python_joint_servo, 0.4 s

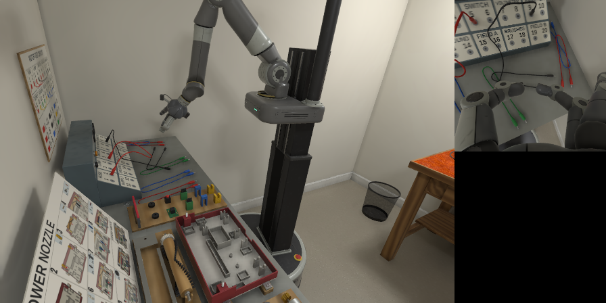R joints 2 37 -17 135 -6 -35 110, 562 -165 177, 59 -18 -79, -16 -98 10, 20, tips 0 -23 158, 30 125 157, 0 21 160, -30 125 157. Torso joints 919. Base. Camera 566 1036 609, -26 -87 -43, -96 26 6
arm.servo_j([0.036, 0.648, -0.304, 2.362, -0.108, -0.617, 1.916])
arm.gripper.move(0.020)
arm.move_thumb(0.000, -0.023, 0.158)
arm.move_index(0.030, 0.125, 0.157)
arm.move_middle(0.000, 0.021, 0.160)
arm.move_ring(-0.030, 0.125, 0.157)
torso.move(0.919)
base.move(0.000, 0.000, 0.000)

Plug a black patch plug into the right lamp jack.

arm.servo_j([0.041, 0.581, -0.191, 2.236, -0.235, -0.035, 1.891])
arm.move_middle(0.000, 0.020, 0.160)
